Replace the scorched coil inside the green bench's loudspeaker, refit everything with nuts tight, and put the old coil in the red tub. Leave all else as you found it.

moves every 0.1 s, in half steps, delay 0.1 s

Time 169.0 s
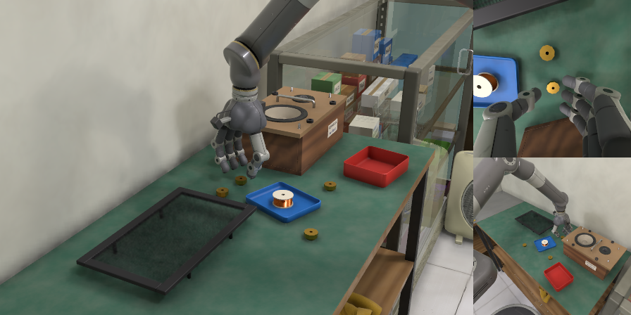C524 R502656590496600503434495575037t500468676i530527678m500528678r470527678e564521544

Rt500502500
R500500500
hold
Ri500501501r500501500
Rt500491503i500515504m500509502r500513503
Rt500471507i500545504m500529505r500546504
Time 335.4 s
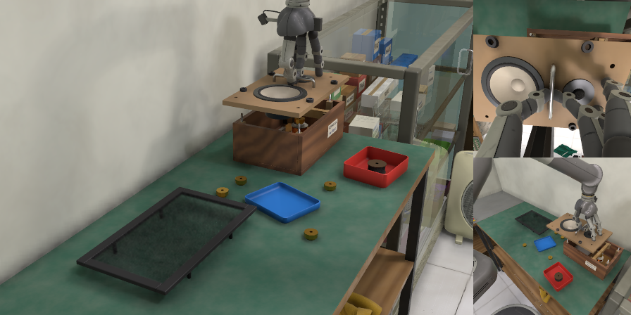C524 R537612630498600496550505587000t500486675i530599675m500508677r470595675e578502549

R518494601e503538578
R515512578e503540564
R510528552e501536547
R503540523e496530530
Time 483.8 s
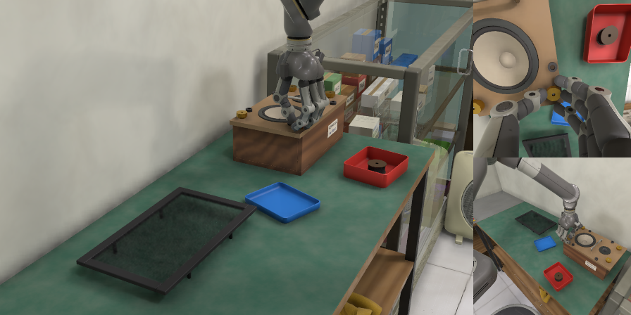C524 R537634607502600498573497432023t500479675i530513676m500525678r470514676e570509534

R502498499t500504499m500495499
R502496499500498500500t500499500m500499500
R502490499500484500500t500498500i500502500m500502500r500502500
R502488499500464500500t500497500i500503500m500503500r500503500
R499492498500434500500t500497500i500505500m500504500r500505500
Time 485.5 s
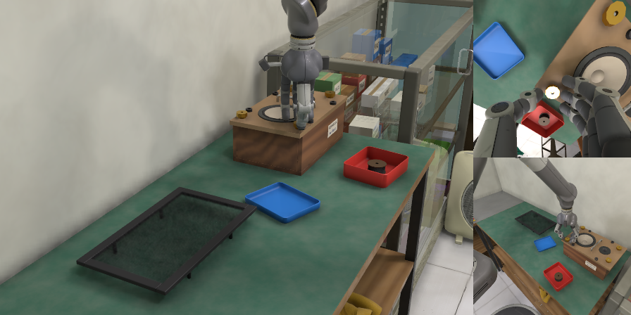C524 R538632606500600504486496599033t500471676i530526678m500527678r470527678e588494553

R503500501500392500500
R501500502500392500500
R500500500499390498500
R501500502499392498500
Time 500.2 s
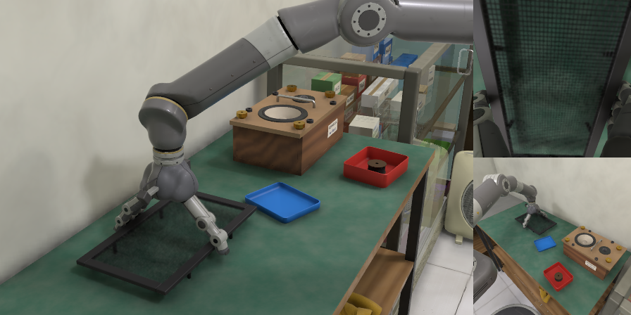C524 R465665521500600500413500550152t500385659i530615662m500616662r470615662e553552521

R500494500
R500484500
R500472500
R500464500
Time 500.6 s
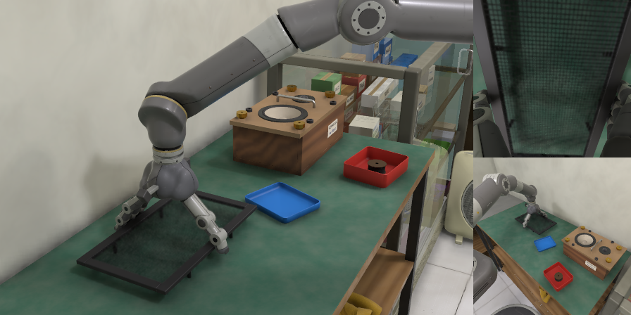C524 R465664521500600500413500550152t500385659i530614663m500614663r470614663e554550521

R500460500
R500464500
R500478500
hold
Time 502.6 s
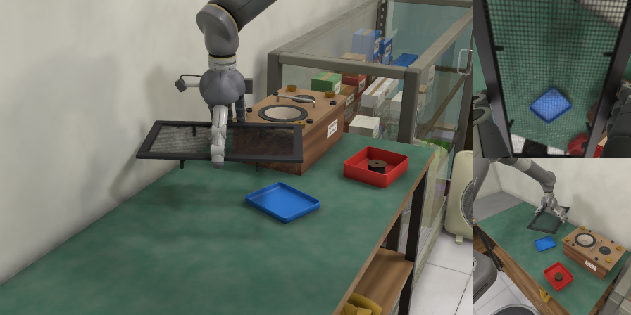C524 R493632568500600500516500599152t500385659i530614663m500614663r470614663e568511532

R552472588502552499500
R552472588502552499500
R551472586499554498500
R550472589499554498500
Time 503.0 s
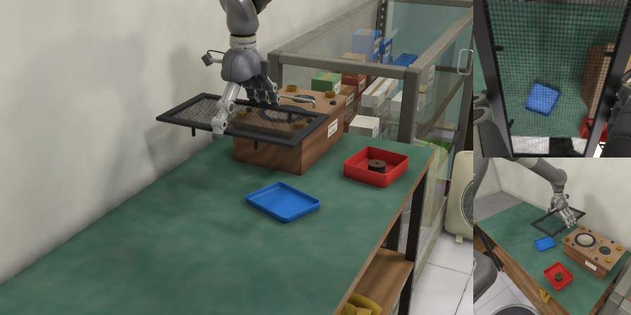C524 R504626588500600500554500584152t500385659i530614663m500614663r470614663e572506537

R551472591500554500500
R552474588502554499500
R552474588502554499500
R552478588500556500500
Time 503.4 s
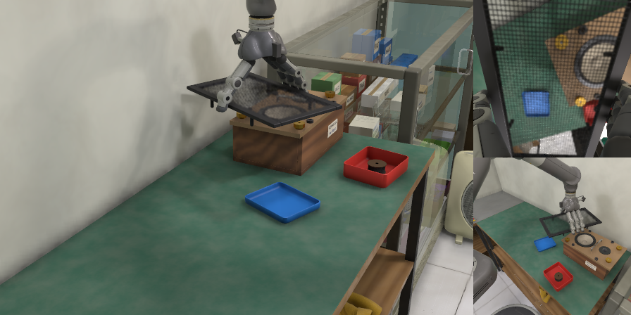C524 R515620607500600500584500554152t500385659i530614663m500614663r470614663e575504543

R552480588500558500500
R552484588502558499500
R547490584502558499500
R545498580500558500500
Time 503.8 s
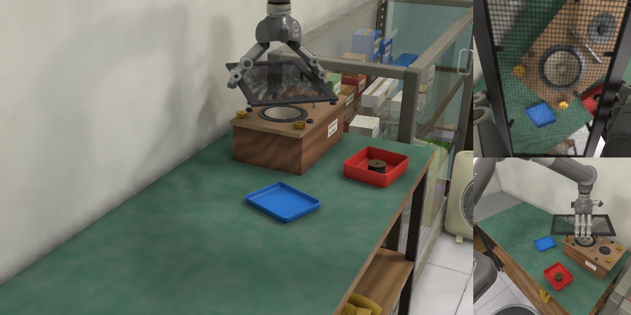C524 R527616627500600500599500511152t500385659i530614663m500614663r470614663e575505550

R542504573500558500500
R539516563500558500500
R530530552502554499500t500526513m500484509
R520546532502542499500
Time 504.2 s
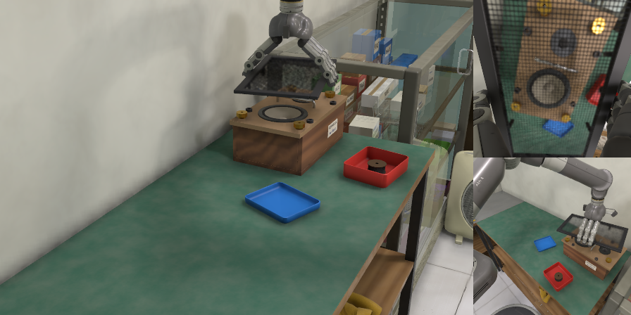C524 R535619642500600499594500466152t500385659i530614663m500614663r470614663e574511558

R508552514503528501500
R502546504501514502500
R500534500
R502518499
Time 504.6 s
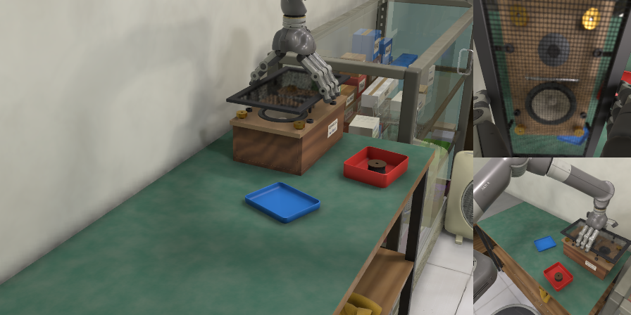C524 R537629645500600500586500449152t500384659i530613663m500614663r470613663e571519561

hold
hold
R500498500
hold
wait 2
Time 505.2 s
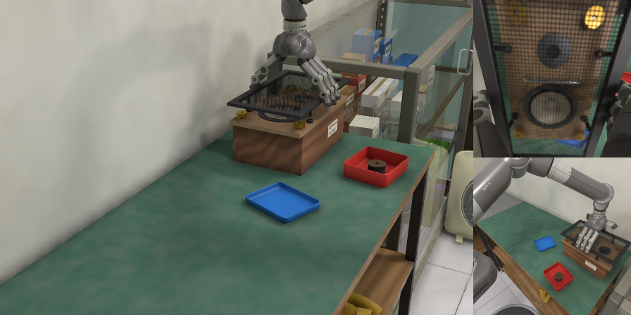C524 R537631645500600500586500450152t500384659i530613663m500614663r470613663e570520562

R501506497500502500500
R501514497499502498500
R500516500
R500512500
R502506499
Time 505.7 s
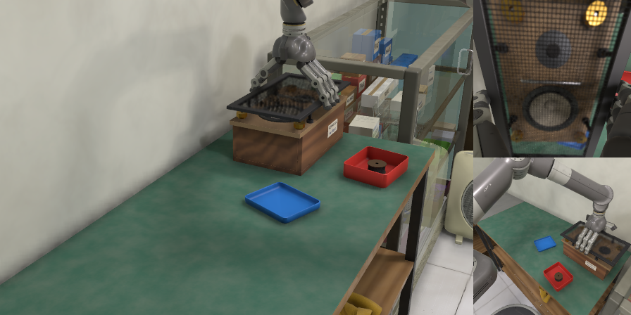C524 R537633645501600500586499449152t500384659i530613663m500614663r470613663e569522562

hold
hold
R500504500
R500512500
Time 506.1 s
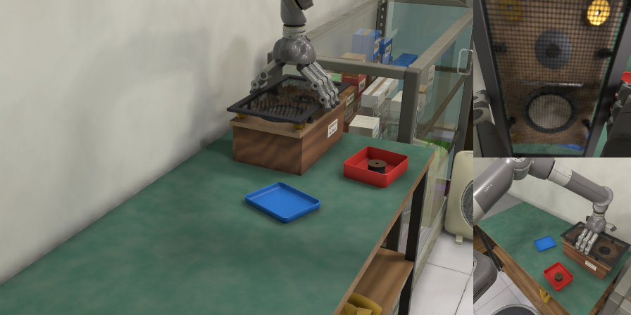C524 R537634645500600500586500449152t500384659i530613663m500613663r470613663e569522562

R500518500
R500524500
R500528500t500531516m500486508r500486508
R500534500
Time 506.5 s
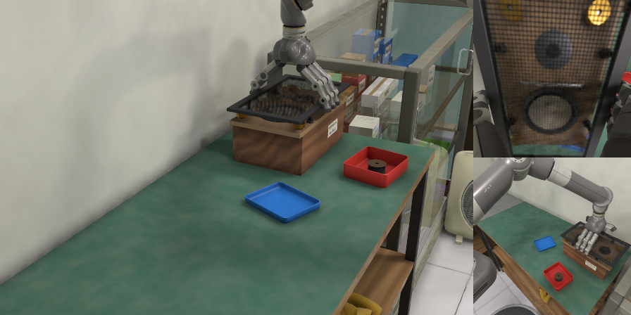C524 R537635645500600500586500449152t500384658i530614663m500614663r470614663e569523562

hold
R502530499
R502520499
R502508499
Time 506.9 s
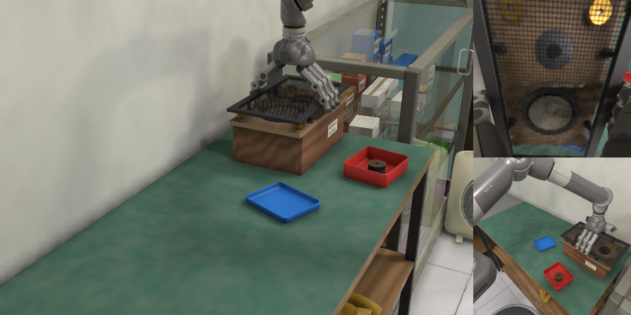C524 R537635645500600500586500449152t500385659i530615662m500615662r470614662e569523563

R502502499
R502498499
R502496499
R502494499
hold
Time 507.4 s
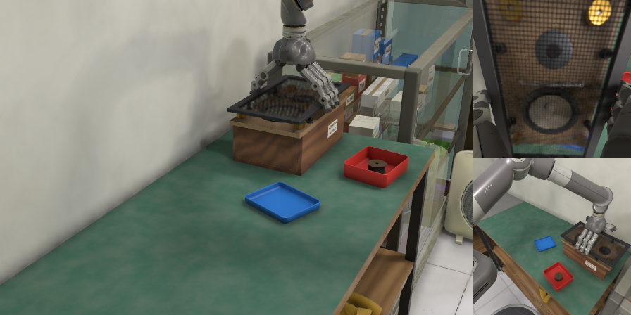C524 R537634645500600500586500449152t500385659i530614663m500614663r470614663e569522562

hold
Rt500515509i500493504m500493504r500493504
Rt500500499i500500501m500500501r500500501
Rt500499499i500502499m500502499r500502499
Ri500502499m500502499r500502499
hold
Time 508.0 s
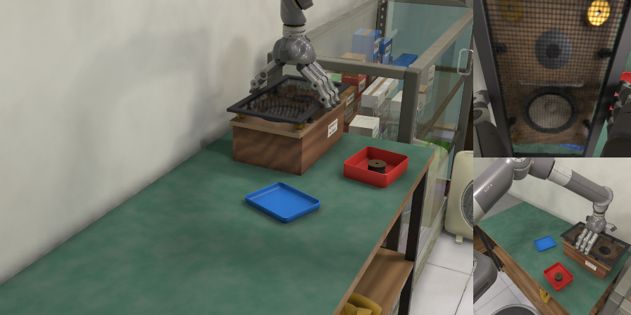C524 R537634645500600500586500449152t500383657i530615662m500616662r470615662e569522562

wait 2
Rt500501501
R500498500
R500482500t500502501
R500464500t500502501
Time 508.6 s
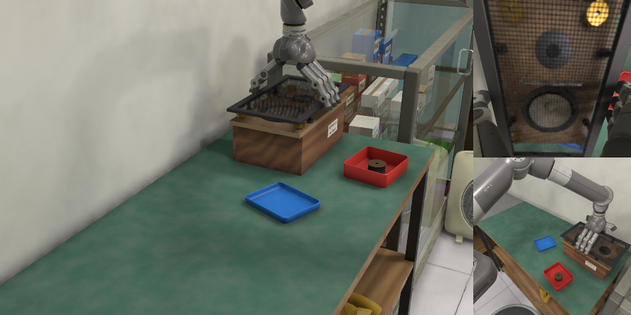C524 R537633645501600500586499449152t500383658i530616662m500616662r470616662e569522562

R501454497t500501500i500501499m500501499r500502499
R499452498t500498499i500502499m500502499
R500444500t500496498i500502499m500502499r500502499
R500436500i500502499r500501499
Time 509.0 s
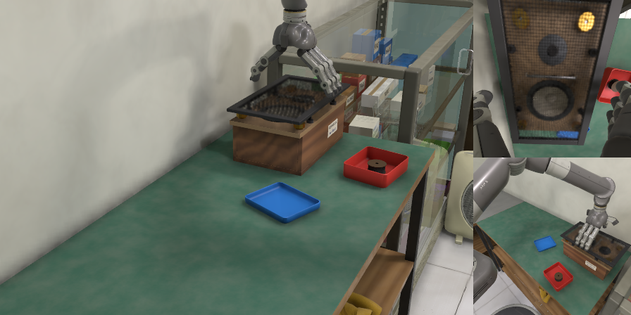C524 R537623645500600500586500449152t500384658i530617661m500617661r470618661e571517560

R500432500m500501499
R500440500t500499499
R500454500
R500470500
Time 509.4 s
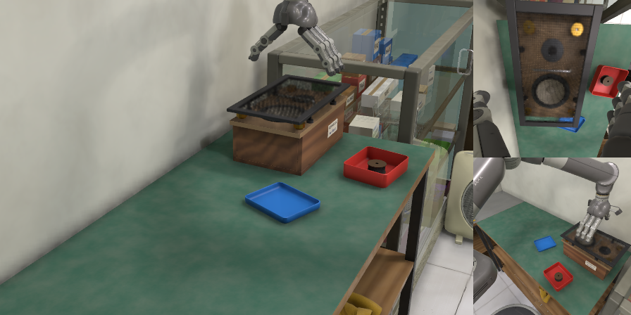C524 R538609645500600500586500449152t500381656i530619660m500619660r470618660e574511558

R500484500
hold
hold
R500502500
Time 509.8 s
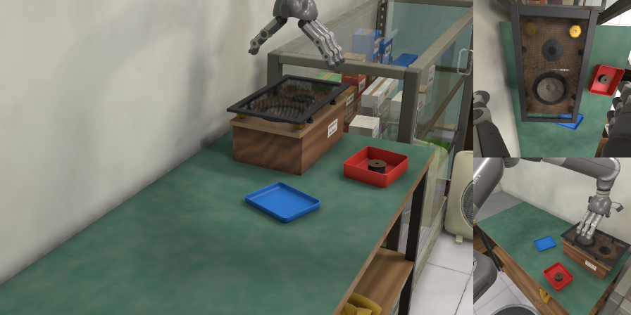C524 R537606645500600500586499449152t500381656i530619660m500619660r470618660e575510558

hold
hold
hold
hold
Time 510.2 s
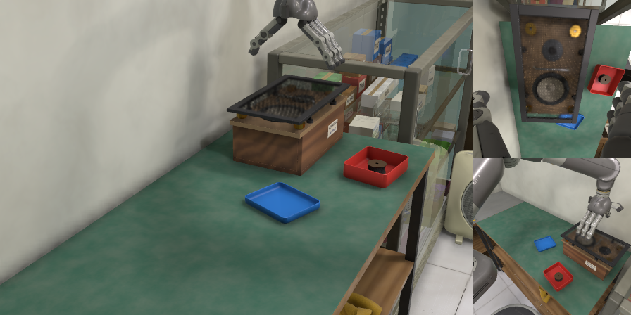C524 R537606645500600500586499449152t500381656i530619660m500619660r470618660e575510558

hold
hold
hold
hold
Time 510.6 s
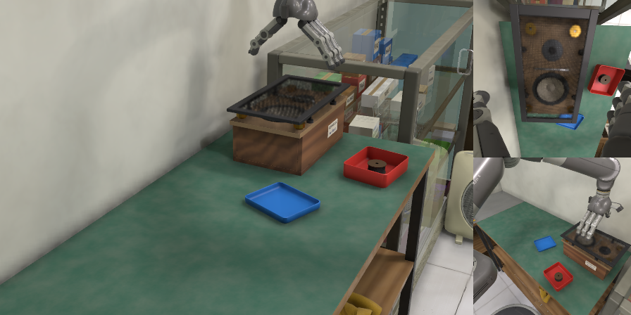C524 R537606645500600500586499449152t500381656i530619660m500619660r470618660e575510558

done
